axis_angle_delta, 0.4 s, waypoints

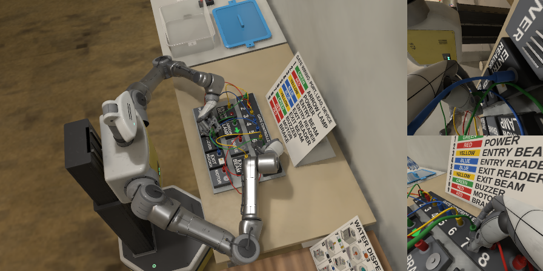R 600 1 869, -29 56 -78, 92 39 -6, 2, tips 18 38 122, 19 62 123, 7 49 68, -11 47 60. L 399 116 898, 23 -76 -61, 94 33 -6, 2, tips 18 -38 123, 19 -63 124, 7 -49 68, -11 -47 60. Base. Camera 319 -890 2399, 2 56 -83, 97 -22 -13

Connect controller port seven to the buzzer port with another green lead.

right position: 0.0 0.0 -0.5; rotation: -0.18 0.98 0.03 0.4; gripper: 1.3; thumb: -0.2 -1.1 0.1; index: -0.2 1.2 0.1; middle: 0.0 -0.2 1.2; ring: 0.0 -0.3 1.0
left position: 0.0 0.0 0.0; gripper: 0.1; thumb: 0.1 -1.2 -0.4; index: 0.2 1.1 -0.5; middle: 0.0 0.0 -0.1; ring: 0.0 0.1 0.0
base: 0.0 0.0 0.0
